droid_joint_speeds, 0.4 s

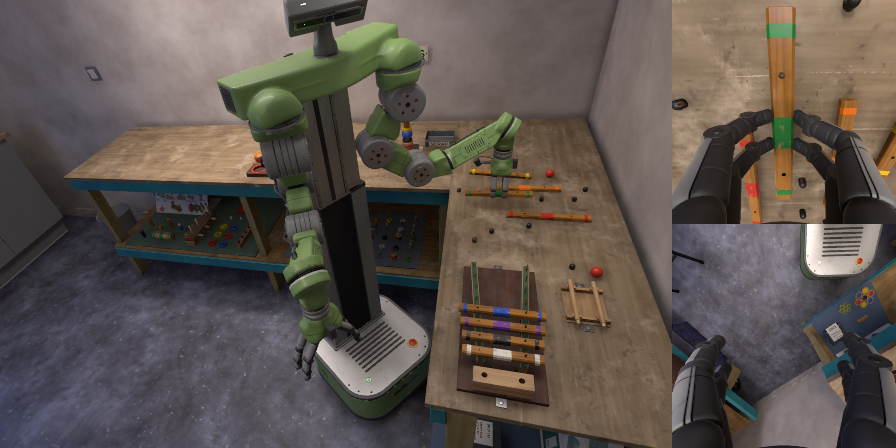R joints 28 -36 91 63 105 165 -13, 387 -360 145, 0 0 -100, 0 100 0, 126, tips 18 -74 147, 18 74 147, -18 74 147, -18 -74 147. L joints 64 -35 73 71 125 142 6, 231 500 58, 0 0 -100, -57 82 0, 18, tips 18 15 147, 18 -19 146, -18 -18 146, -18 17 146. Torso joints 740. Base. Camera 906 -571 955, -68 39 -62, 60 79 -15

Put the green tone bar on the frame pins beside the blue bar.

[0.00, 0.00, 0.00, 0.00, 0.00, 0.00, 0.00, 0.00, 0.000, 0.000, 0.000, 0.000, 0.000, 0.000, 0.000, 0.000, 0.000, 0.000, 0.000, 0.000, -0.57, 0.21, 0.13, -0.18, -0.30, 0.36, 0.29, 0.97, 0.000, 0.000, 0.000, 0.000, 0.000, 0.000, 0.000, 0.000, 0.000, 0.000, 0.000, 0.000, 0.000, 0.000, 0.000, 0.000]
